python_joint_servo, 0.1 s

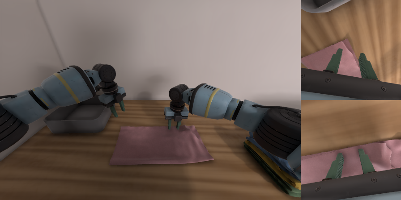R joints 127 17 -94 62 93 -87 43, 655 -128 776, 0 1 -100, 3 -100 -1, 36. L joints 130 24 -82 63 92 -93 95, 669 160 868, 6 -13 -99, 82 -57 12, 40. Torso joints 257. Base. Head 0 30. Camera 249 0 1182, 87 0 -50, 0 -100 0
right.servo_j([2.221, 0.305, -1.639, 1.085, 1.620, -1.521, 0.745])
right.gripper.move(0.036)
left.servo_j([2.272, 0.412, -1.428, 1.106, 1.610, -1.622, 1.664])
left.gripper.move(0.040)
torso.move(0.257)
base.move(0.000, 0.000, 0.000)
head.move(0.000, 0.523)

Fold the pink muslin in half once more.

right.servo_j([2.217, 0.305, -1.640, 1.085, 1.618, -1.518, 0.745])
left.servo_j([2.271, 0.411, -1.429, 1.104, 1.610, -1.622, 1.664])
